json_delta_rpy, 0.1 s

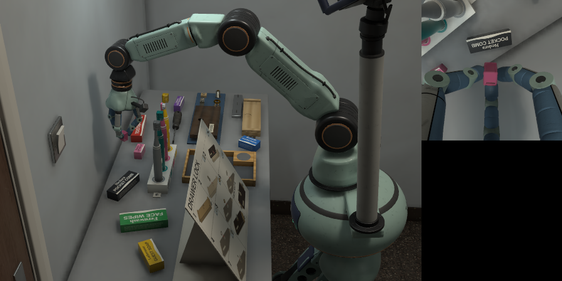R 604 -71 215, 6 5 -100, 89 44 7, 13, tips 0 -17 145, 12 7 143, -10 6 143. Base. Camera 224 1356 1099, 7 -84 -53, -100 -8 0

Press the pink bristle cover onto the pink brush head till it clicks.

{"arm": {"position": {"x": -9.6, "y": -22.2, "z": 16.5}, "rotation": {"roll": -0.1, "pitch": -0.1, "yaw": 5.4}, "grip": 0.00}}
